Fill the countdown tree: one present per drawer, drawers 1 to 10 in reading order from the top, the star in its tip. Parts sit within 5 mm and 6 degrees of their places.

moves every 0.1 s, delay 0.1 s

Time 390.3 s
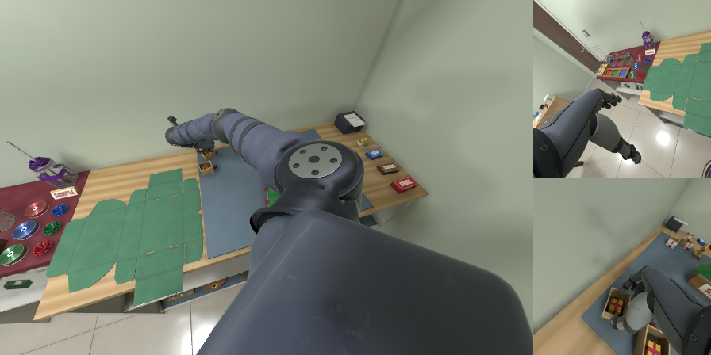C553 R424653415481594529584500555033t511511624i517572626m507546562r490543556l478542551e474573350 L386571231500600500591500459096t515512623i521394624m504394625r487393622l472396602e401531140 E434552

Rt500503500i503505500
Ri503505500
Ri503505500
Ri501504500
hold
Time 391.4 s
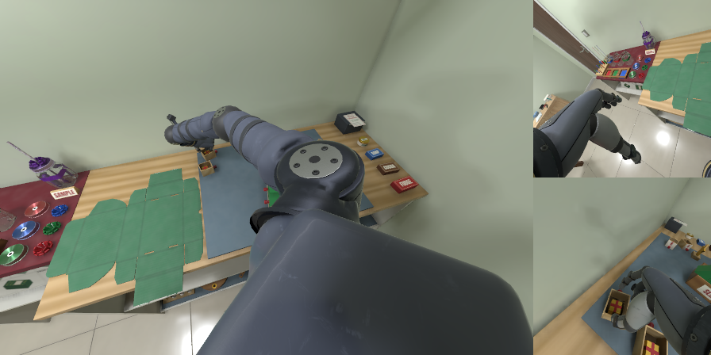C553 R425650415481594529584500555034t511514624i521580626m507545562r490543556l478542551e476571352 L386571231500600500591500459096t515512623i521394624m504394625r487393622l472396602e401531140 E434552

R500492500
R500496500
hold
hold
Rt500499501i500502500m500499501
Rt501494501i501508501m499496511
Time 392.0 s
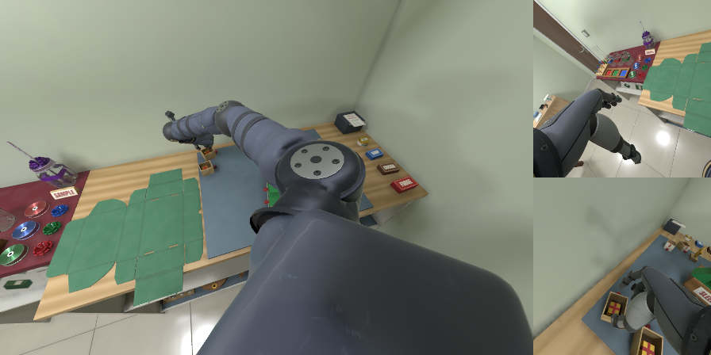C553 R425648415481594529584500555034t511513624i521580626m507545563r490543556l478542551e477570353 L386571231500600500591500459096t515512623i521394624m504394625r487393622l472396602e401531140 E434552

Rt502488502i502515501m498506540r500498502l501499501
Rt504483500i503521499m499540558r500499503l501498503
Rt503482498m500556549r500498505l501498506
Rt502486498m501554523r500499504l500499504
Ri500504499m502529504r500497504
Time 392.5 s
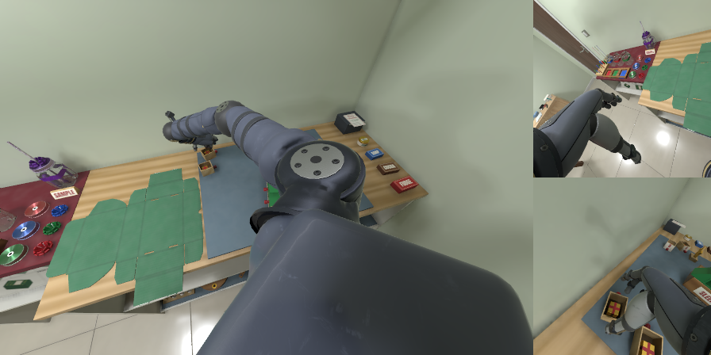C553 R425648415481594529584500555085t515494624i524603625m505585625r490541560l479540555e477570353 L386571231500600500591500459096t515512623i521394624m504394625r487393622l472396602e401531140 E434552

Rt500496499m501514499r500498503l500500502
Rr500499503
hold
Rl500500502
Rt500502501i500499500m500498500r500501502
R500498499500497500500t500514501i500491501m500490500l501499501
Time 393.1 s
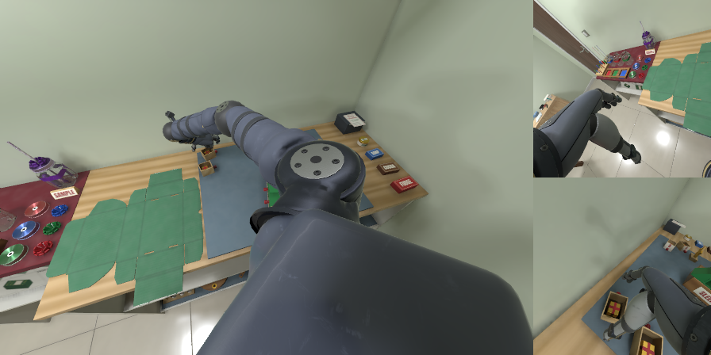C553 R425648415481594529584500555096t515488623i524606624m506607625r490539565l478540558e477570353 L386571231500600500591500459096t515512623i521394624m504394625r487393622l472396602e401531140 E434552

R501497498500492500500t500517501i500488501m500487500r500501501
R504494496500484500500i500487500m500487500
R506491492500475501500t500505500i500489500m500488500e539480523
R508491487500469501500t500504500i500496500m500495500e546477522
R510493482500466500500i500496500m500495500
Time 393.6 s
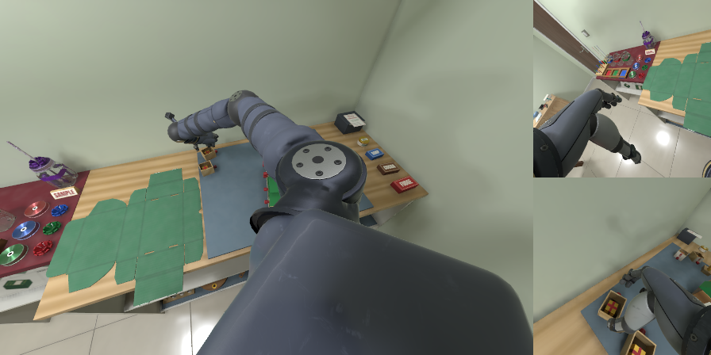C553 R426645412474594522564500577069t515505624i523588625m506589625r490540566l479539559e493561361 L386571231500600500591500459096t515512623i521394624m504394625r487393622l472396602e401531140 E434552

R510495479500464500500t500506500i500499500m500499500
R510497477499464500500t500512500i500495500m500496500r500500498l500501498
R510500477499464500500t500504500i500498500m500498500r500500499l500501500
R509503478500464500500t500497500i500499500m500499500r500500501l500500501
R507506481500465500500r500500501e529493501
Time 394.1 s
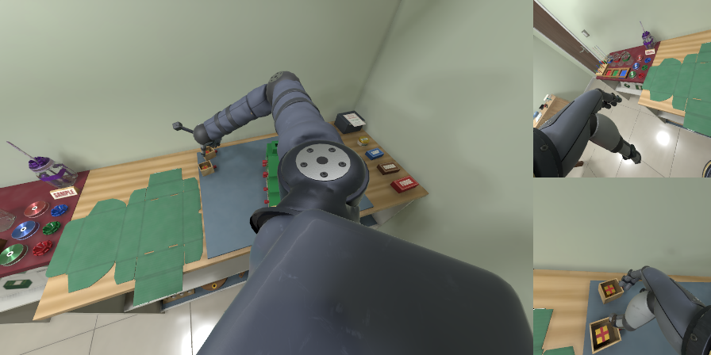C553 R431643399466594501502500600056t515514624i523584625m506585625r490540565l479540559e517557365 L386570231500600500591500459096t515512623i521394624m504394625r487393622l472396602e401531140 E434552

R505507485500467501500
R503506489499473501500
R502506494499481500500
R500503498500489500500
hold
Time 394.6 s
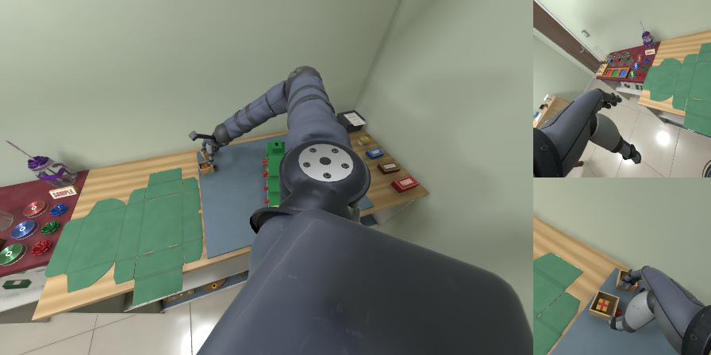C553 R433646392469594484455500589061t515509624i523585625m506585625r490540566l479539560e524555365 L386570231500600500591500459096t515512623i521394624m504394625r487393622l472396602e401531140 E434552

hold
R500500500500500500500
hold
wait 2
R499505500
R499511499
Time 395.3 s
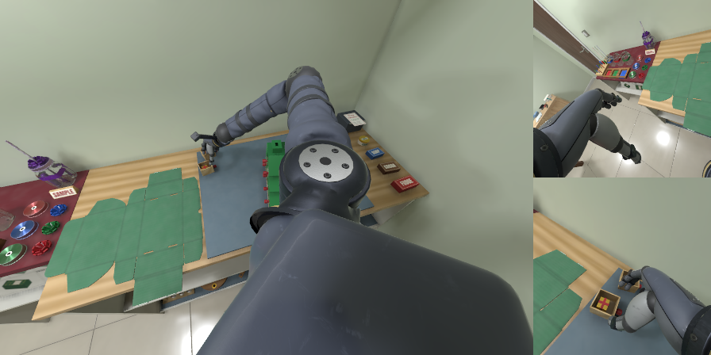C553 R433646392470594484453500588062t515508624i523585625m506585625r490540566l479539560e523555365 L386570231500600500591500459096t515512623i521394624m504394625r487393622l472396602e401531140 E434552

R498518499
R497522499
R497521499
R498517499
R499511499
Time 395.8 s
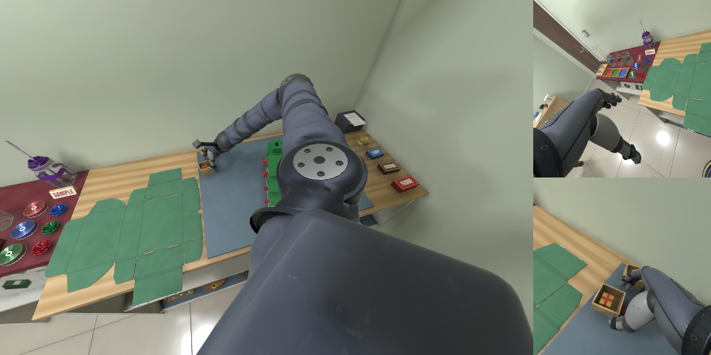C553 R432656392470594484453500588062t515508624i523585625m506585625r490540566l479539560e518560365 L386570231500600500591500459096t515512623i521394624m504394625r487393622l472396602e401531140 E434552

R500505499
hold
hold
R500501500
hold
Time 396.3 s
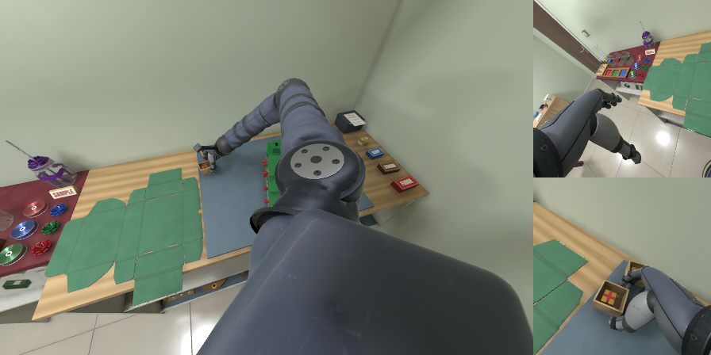C553 R431658392470594484453500588062t515508624i523585625m506585625r490540566l479539560e517562365 L386570231500600500591500459096t515512623i521394624m504394625r487393622l472396602e401531140 E434552

R500500500
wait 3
Rt500509500i500492500m500492500
Rt500512500i500488500m500488500
Rt500502500i500497500m500496500
Rt500507499i500498499m500498499r500500499l500500499
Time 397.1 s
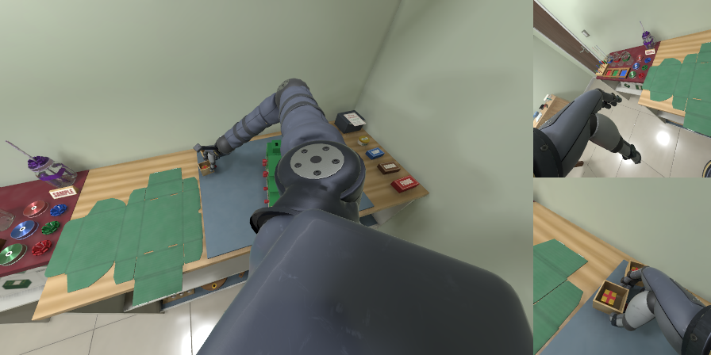C553 R431658392470594484453500588048t515515625i524577626m506577625r490540566l479539560e517562365 L386570231500600500591500459096t515512623i521394624m504394625r487393622l472396602e401531140 E434552

Rt501519497i499494499m500494498r500500497l500500497
Rt502530493i499487498m499487497l501500497
R500498500i499486498m499487497r500500497
R500494500t503529492i499483497m499484496r500500497l501501497
R502485499499499500500m500484496r500500497
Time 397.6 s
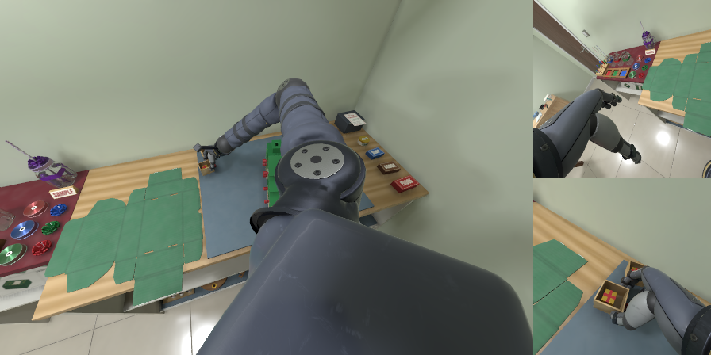C553 R431658392470594484453500588044t515518624i523578625m506578625r490540563l479539557e517561365 L386570231500600500591500459096t515512623i521394624m504394625r487393622l472396602e401531140 E434552

R504473497498497501500r500500497e515481501
R508464494497494502500r500500497l500500498e522477501
R512460491496491503500e531480499
R515463489496488503500t502527493i499485497m499486496r500501497l500500498e537488496
R515468489496487502500e534494494
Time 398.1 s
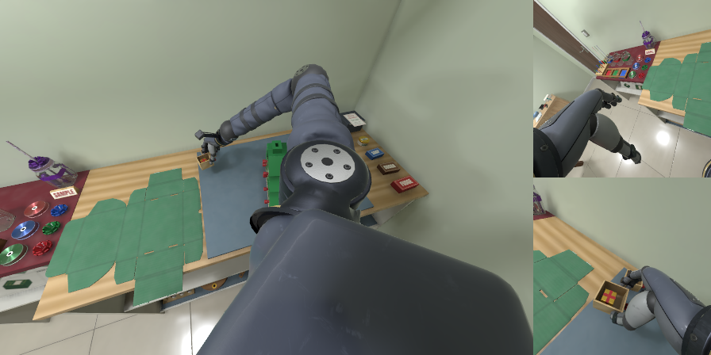C553 R436640388469592475442503581044t515518624i524577625m506577625r491540558l479540553e531553364 L386570231500600500591500459096t515512623i521394624m504394625r487393622l472396602e401531140 E434552

R513474489497486501500t502526494i499486498l500501499e527497495
R511479489499485501500t502525494m500487497r499501499l500501499
R511481489500485500500
R511482489500484500500t502524494i499487498r499501499l500501499
R512483488499483500500
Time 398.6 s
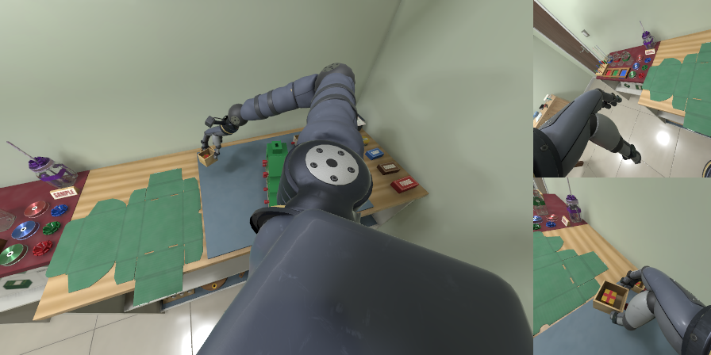C553 R442629382475591466424504565044t515518624i524577625m507577625r490541557l478541551e542552362 L386571231500600500591500459096t515512623i521394624m504394625r487393622l472396602e401531140 E434552

R513483487499482500500t502523495m499488497r500502499
R515483486500479500500
R516482486500476500500
R518481485500473500500
R519481483500469500500
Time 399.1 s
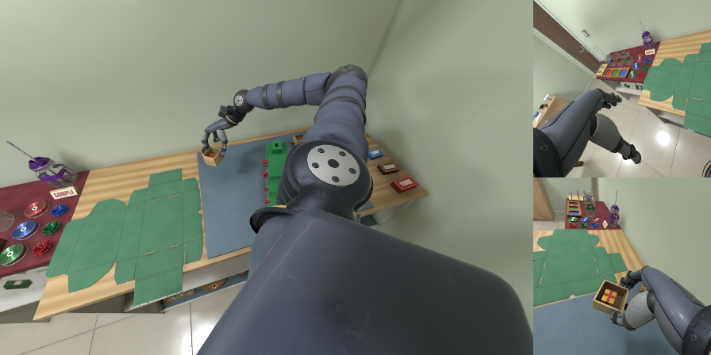C553 R452619374492591458404504527045t515518624i524577625m506577625r490543556l478542551e549552359 L386571231500600500591500459096t515512623i521394624m504394625r487393622l472396602e401531140 E434552

R521482483500467500500t502525494m500488497
R521483483500466500500
R521485483500465500500
R521487484500464499500
R521490485500464499500
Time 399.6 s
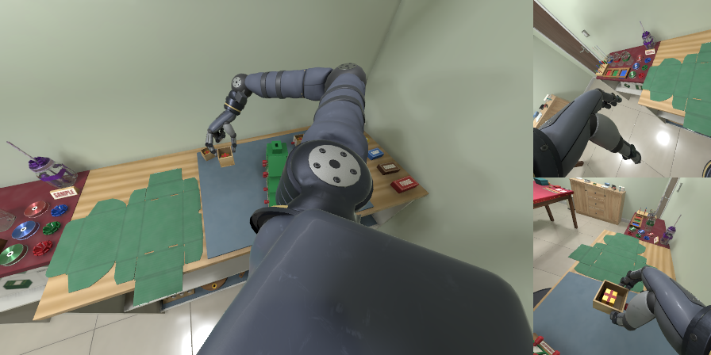C553 R463610365515591461405503470044t515518624i524577625m507577625r490543556l478542551e548551360 L386571231500600500591500459096t515512623i521394624m504394625r487393622l472396602e401531140 E434552

R520491486500464499500
R520493487500464499500
R520494489500464499500
R520496490500465499500
R519497490500465500500e488495503 Le500500501
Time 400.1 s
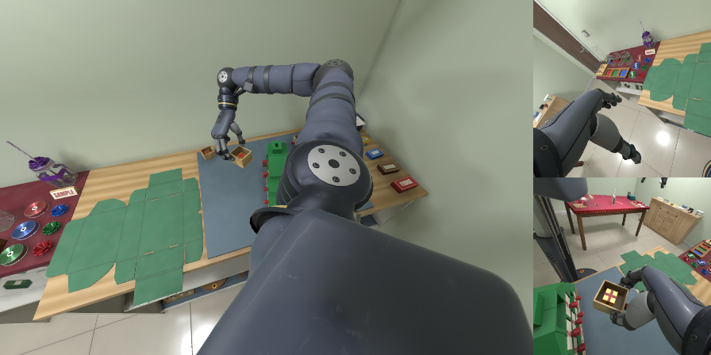C553 R475606359536591479444503417044t515518624i524577625m507577625r490543556l478542551e540550362 L386571231500600500591500459096t515512623i521394624m504394625r487393622l472396602e401531140 E434552

R519498492500465501500
R519497494500467503500
R516498495499472503500
R512499497499480503500
R507500499499489501500
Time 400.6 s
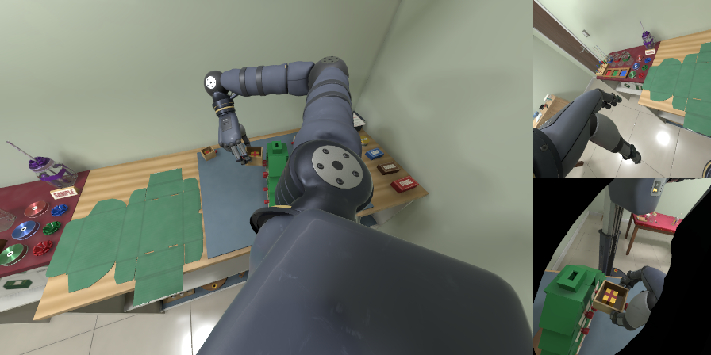C553 R484605356537593501499501400044t515518624i524577625m507577625r490543556l478542551e537549363 L386571231500600500591500459096t515512623i521394624m504394625r487393622l472396602e401531140 E434552

R503500500500496500500
R500500500
hold
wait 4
R501500500
R502500500499501500500
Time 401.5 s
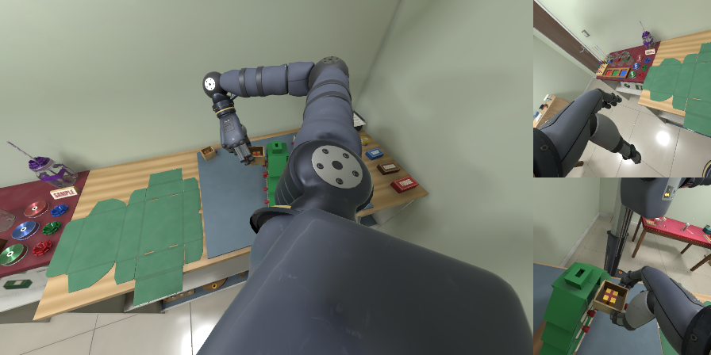C553 R485605356537593503505501400044t515518624i524577625m507577625r490543556l478542551e538549363 L386571231500600500591500459096t515512623i521394624m504394625r487393622l472396602e401531140 E434552

R504501500499501501500
R505501500500501501500
R506500500500501500500
R506500500
R506500500
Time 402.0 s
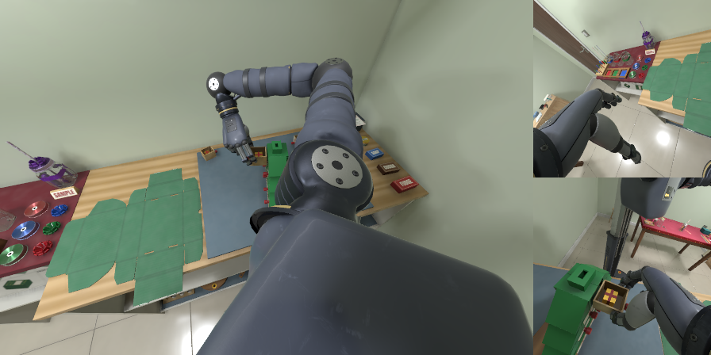C553 R488605356536593501503500400044t515518624i524577625m507577625r490543556l478542551e540550362 L386571231500600500591500459096t515512623i521394624m504394625r487393622l472396602e401531140 E434552

R505500500
R505499500
R506499500
R506500500
R506500500
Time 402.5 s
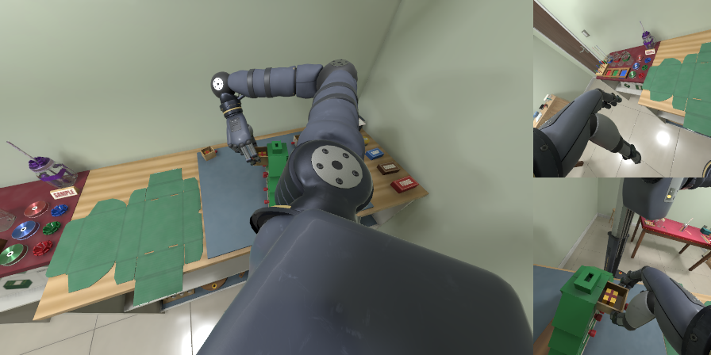C553 R491605356536593501503500400044t515518624i524577625m507577625r490543556l478542551e543550361 L386571231500600500591500459096t515512623i521394624m504394625r487393622l472396602e401531140 E434552

R506500500
R506500500
R506500500
R505500500
R504500500
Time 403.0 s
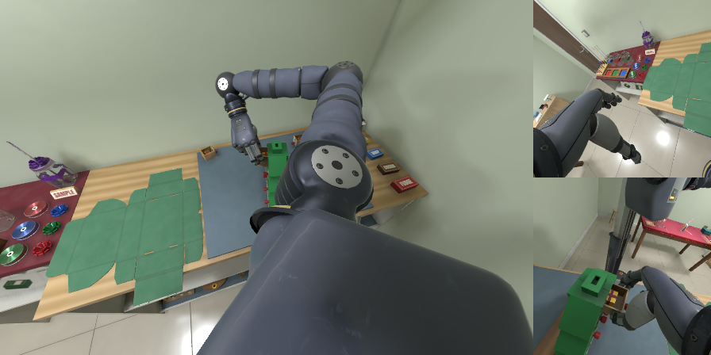C553 R494605356536593501503500400044t515518624i524577625m507577625r490543556l478542551e546551360 L386571231500600500591500459096t515512623i521394624m504394625r487393622l472396602e401531140 E434552

R503500500
R502499500t503525494i498486498m499487497
hold
R500500500
hold
